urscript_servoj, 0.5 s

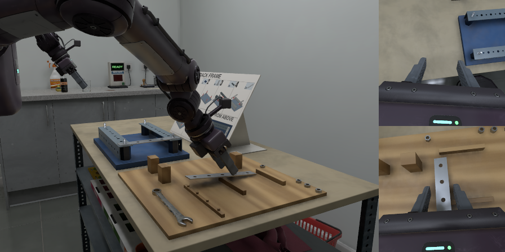R joints 102 56 -123 104 -40 -24 -48, 594 -269 43, 58 -1 -82, -2 -100 0, 44. L joints 110 121 -82 133 -80 8 -87, 358 432 218, 56 -11 -82, -20 -98 0, 60. Torso joints 721. Base. Camera 162 -903 309, 45 87 -20, 89 -46 -1
servoj([1.7771, 0.9691, -2.1489, 1.8075, -0.7004, -0.4219, -0.8381]) # right
rq_move(152) # right
servoj([1.9131, 2.1167, -1.4353, 2.3203, -1.3914, 0.1480, -1.5172]) # left
rq_move(115) # left
set_torso([0.721])
set_base([0.000, 0.000, 0.0000])

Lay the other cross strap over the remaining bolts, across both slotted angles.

servoj([1.7447, 0.9608, -2.1574, 1.7922, -0.6616, -0.4357, -0.8535]) # right
